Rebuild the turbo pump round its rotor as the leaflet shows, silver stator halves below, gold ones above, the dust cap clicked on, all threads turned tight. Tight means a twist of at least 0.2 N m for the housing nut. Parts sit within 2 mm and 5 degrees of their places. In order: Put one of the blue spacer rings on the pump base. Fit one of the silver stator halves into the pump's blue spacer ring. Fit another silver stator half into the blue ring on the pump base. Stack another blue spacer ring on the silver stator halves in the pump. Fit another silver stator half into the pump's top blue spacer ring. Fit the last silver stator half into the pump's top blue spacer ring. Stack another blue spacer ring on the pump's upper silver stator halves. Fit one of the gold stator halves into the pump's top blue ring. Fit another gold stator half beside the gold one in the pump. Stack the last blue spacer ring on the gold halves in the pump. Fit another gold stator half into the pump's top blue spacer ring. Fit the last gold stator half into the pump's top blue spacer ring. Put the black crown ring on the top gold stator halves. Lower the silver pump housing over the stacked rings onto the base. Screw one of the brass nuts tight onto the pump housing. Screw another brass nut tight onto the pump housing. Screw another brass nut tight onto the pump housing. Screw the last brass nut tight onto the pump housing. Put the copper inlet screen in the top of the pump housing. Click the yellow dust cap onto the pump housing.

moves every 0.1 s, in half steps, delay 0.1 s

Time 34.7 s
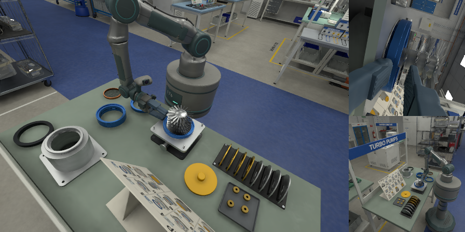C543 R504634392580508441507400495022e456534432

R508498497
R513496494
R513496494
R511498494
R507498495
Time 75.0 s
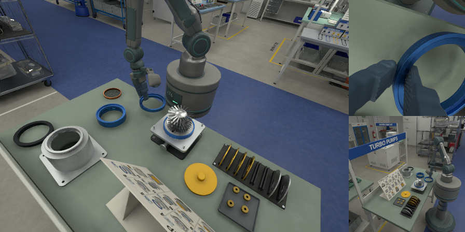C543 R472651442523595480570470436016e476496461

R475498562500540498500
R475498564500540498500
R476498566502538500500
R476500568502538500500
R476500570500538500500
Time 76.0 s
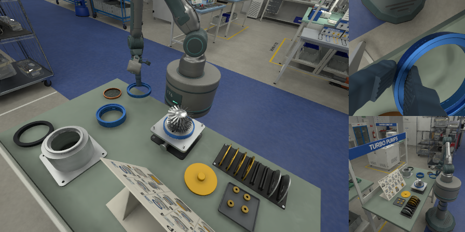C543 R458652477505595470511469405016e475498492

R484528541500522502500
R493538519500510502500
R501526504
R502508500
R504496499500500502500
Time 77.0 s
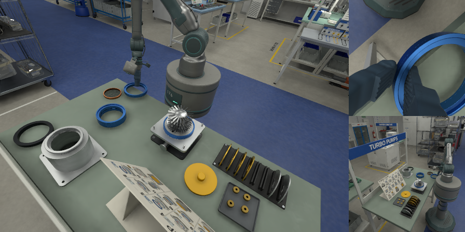C543 R454660484500596471499471404016e469505498

R502508502
R502504500
hold
hold
hold
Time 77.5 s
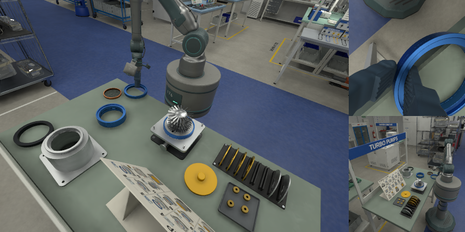C543 R454662484500596471499471404016e468506498

hold
R502498500500500500514
hold
hold
hold
R504496499494500501500
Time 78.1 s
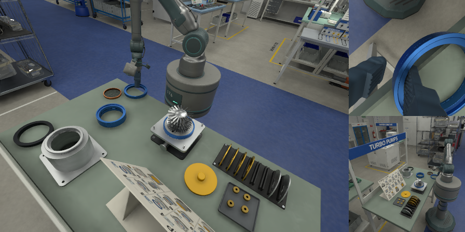C543 R454662484500596471499471404030e468506498

R504492497486500500500
R503490495478500501500
R503490495468500501500
R504490497462500500500
R502490500460500500500
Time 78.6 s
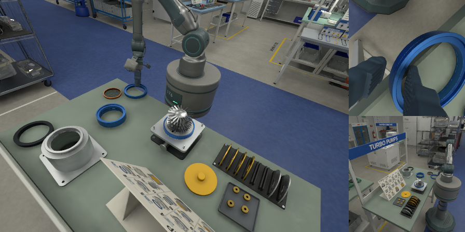C543 R454660483500587450499450413030e468510509

R502492500460500500500
R502492500460500502500
R502490502460500502500
R502488502460500500500
R502490502460500500500
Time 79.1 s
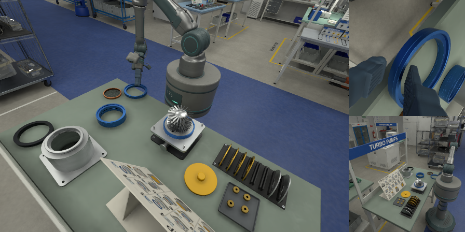C543 R454658484499567426500426433030e467520522

R503494504460500500500
R503494504460500500500
R503494504460500500500
R503494504460500502497
R503494504460502502500
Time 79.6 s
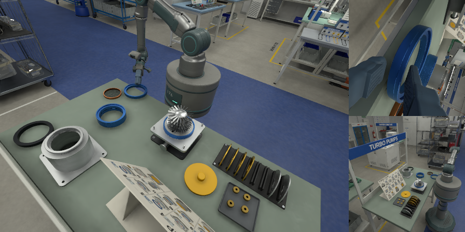C543 R454657485499533406500406467030e465541537

R503494504460502500500
R502496502460500500500
R502500502464500501500
R502502500472500500500
R502500500484500500500
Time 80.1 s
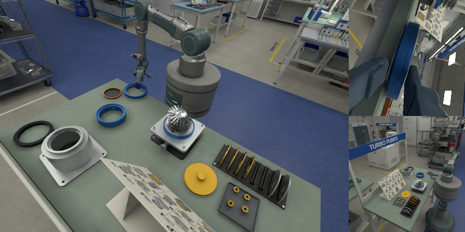C543 R454656486498503400500400497027e464558542

R504500497492500501500
hold
R502498500
hold
R502498500502500500473
hold
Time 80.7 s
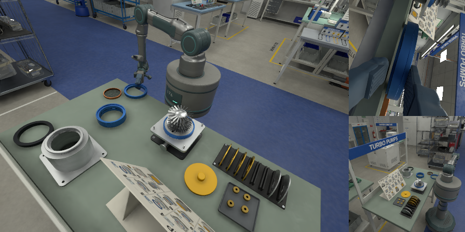C543 R454657486498498400501400502027e463564543

hold
hold
hold
hold
hold
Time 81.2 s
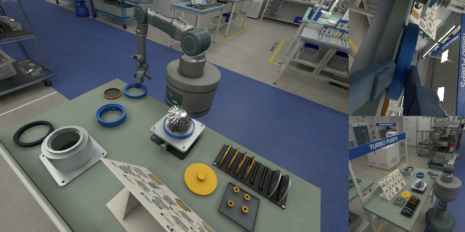C543 R454657485499499400501400501018e463563542

hold
R502482500
R502462498
R503434491
R505416479498498498500
R506404459498492498500
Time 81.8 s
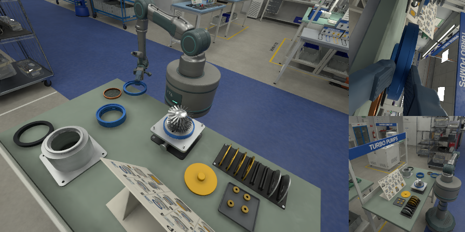C543 R454646484499500400500400500018e464552540

R507402438498488498500
R509404426500486502500
R511408422503486504500
R518414418503484504500
R527422413500480502500
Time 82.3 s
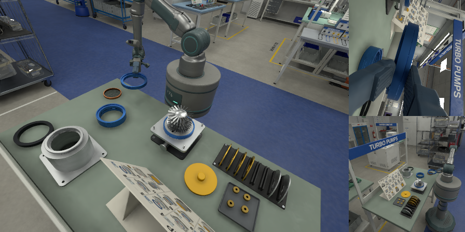C543 R456623465511503401501400497018e462527522

R539434407498478498500
R546446402497478494500
R554458399497476492500
R560466398497474492500
R564474399497470494500
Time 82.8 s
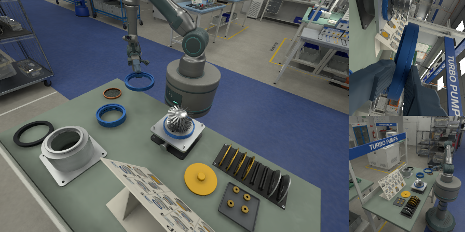C543 R467610440531502405498400497018e460515498

R564478401500468498500
R566480401501464504500
R570482403499462508500
R573486404499462508500
R573490406499464506500
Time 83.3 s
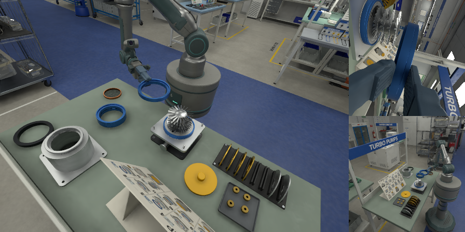C543 R484606415559505420502400495018e462509468

R577496410500464502500
R580504415500466502500
R580510423500470502500
R573514434498476502500
R559518451498486500500
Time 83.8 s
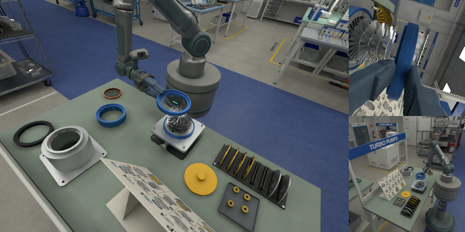C543 R501607396578508438506400495018e468509446

R544520467
R524514484
hold
hold
hold
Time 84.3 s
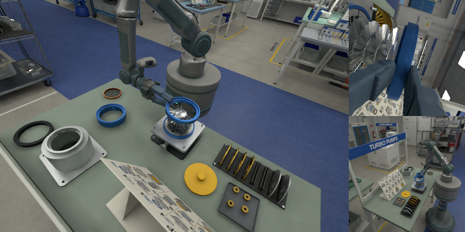C543 R509611389580508441507400496018e470512435

hold
hold
hold
R500498502
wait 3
R502504502
R501514504500500500500
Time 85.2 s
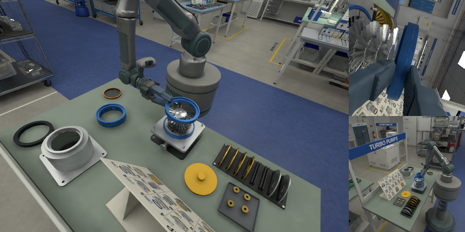C543 R509611390580508441507400496018e469512435

R499520504
R497520505
R497518505497500496500
R499518504495500491500
R500518502492500487500
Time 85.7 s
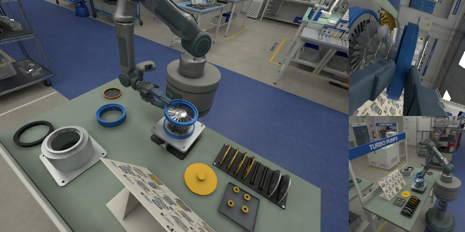C543 R508617390581507441506400496018e465519434

R500520502490500487500
R500530502493500491500
R500540502
R502536502
R502526500503500504500
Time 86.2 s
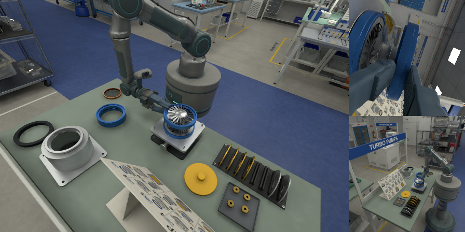C543 R507625391581498441498400501018e458532430

R504514499503500506500
R504504499505500507500
R504500499505500505500
R502500500505500505500
R502500500503500506500
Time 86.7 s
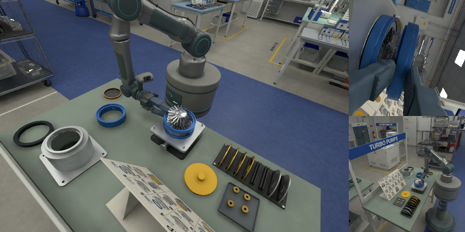C543 R508628390581505441504400497018e459530430

R502498502503500506500
hold
R502498502
hold
hold
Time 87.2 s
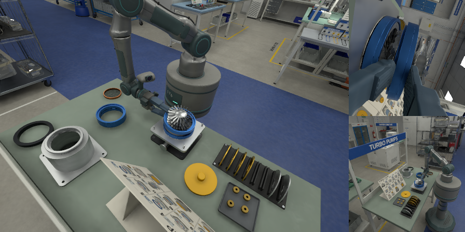C543 R508628390581509441507400495018e460528431

R504498501500500500510
R504498501500500500504
hold
R500496500
hold
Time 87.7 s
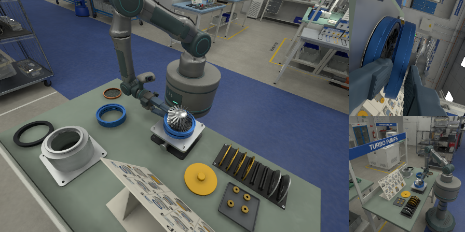C543 R508629390581509442507400495023e460528431

R500498502
R497500507
R486502514
R475504520
R480500515
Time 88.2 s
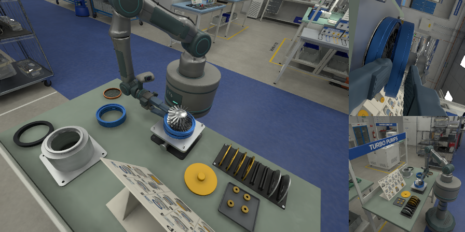C543 R506629391581509442507400495022e459529432

R493496505
R508494497
R515496492
R515496492
R511498494
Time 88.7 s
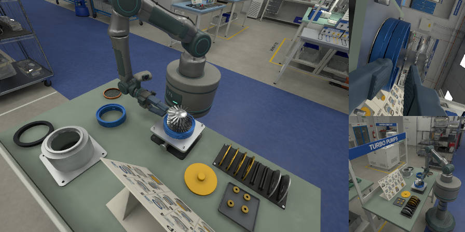C543 R505629392581509442507400495022e459528433

R508498497
R506498497
hold
hold
hold
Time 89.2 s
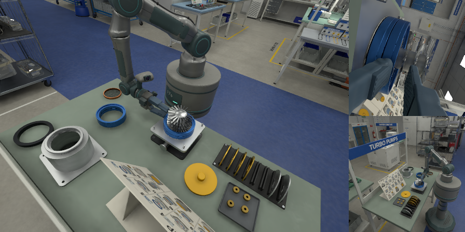C543 R506629391581509442507400495022e459528432

R491478509
R482456517500500502500
R481426519497496507500
R490412514496492511500
R503420504492484517500
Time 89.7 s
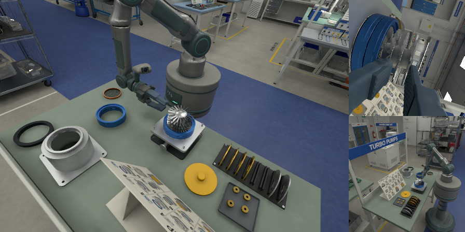C543 R503618394581510443510401496022e462520437

R516440496489478524500
R521456491488474526500
R525462490486474526500
R531470489487472524500
R536476484487470522500
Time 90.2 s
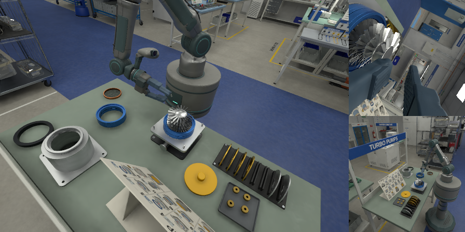C543 R507605393588526460532406511022e481500438

R540484482489468520500
R543488479489466518500
R547494479490466518500
R549498478490466516500
R551502476490466516500
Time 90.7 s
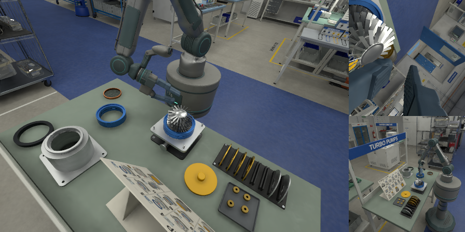C543 R518603387591538484541414530022e494496431

R551502476490466514497
R551502474490466514500
R551502476490466514500
R551504474488466514500
R553504474488466512500
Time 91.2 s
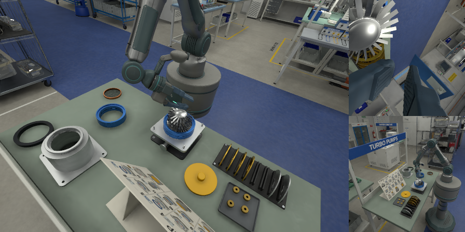C543 R531604380587549508539423550019e505495422

R551502474486466512500
R551502474486466512500
R553502474486466512500
R554504472486466512500
R552502470483466511500
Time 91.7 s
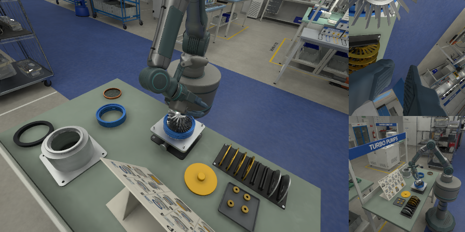C543 R545605372575560527528434570019e518496415

R552502470483466511500
R554502470483468511500
R558504469481468511497
R558504467481468509500
R558502467481466509500
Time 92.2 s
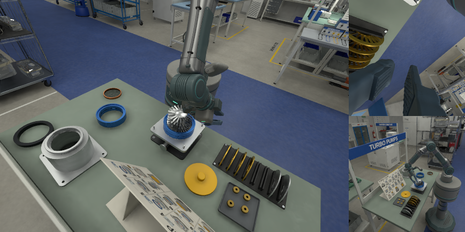C543 R557607364561571536512446583019e528497411

R559502465481466509500
R561502465481468509500
R563504462479470507500
R565504460479468507500
R567504460479468507500
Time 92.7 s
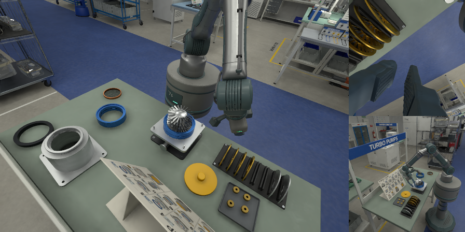C543 R573608354544581539490461592016e540500407

R566506458479468507497
R568508457477470506500
R568514457477468508500
R568520457479468507500
R568526457479468507500
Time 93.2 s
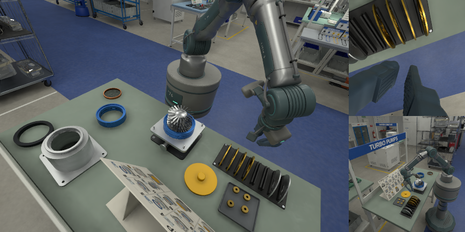C543 R590611343527590534465476591013e554505403

R568532457479470507500
R568534457479468507500
R568540455479468509500
R568542455477468509500
R570544455477468508500
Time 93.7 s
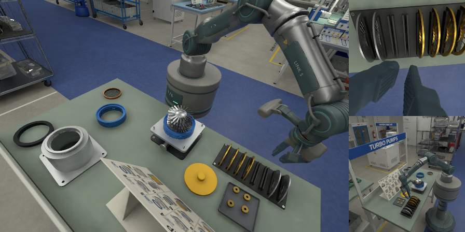C543 R609622329510597522439488578013e571520396

R570542455477468508500
R572544453477470508500
R570542455477472506500
R557536463481476505500
R541524474484482502500
